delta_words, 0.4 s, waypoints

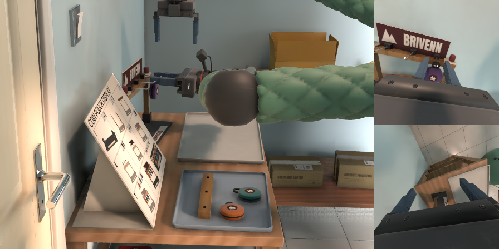R -31 385 1938, 0 100 0, 98 0 -20, 110. L -83 454 1719, -98 -2 21, 21 -1 98, 37. Camera 611, 0 33 95, 100 -1 0

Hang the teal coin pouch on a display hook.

R right 0 tipaway 0 L right 16 down 1 near 3 tipaway 0
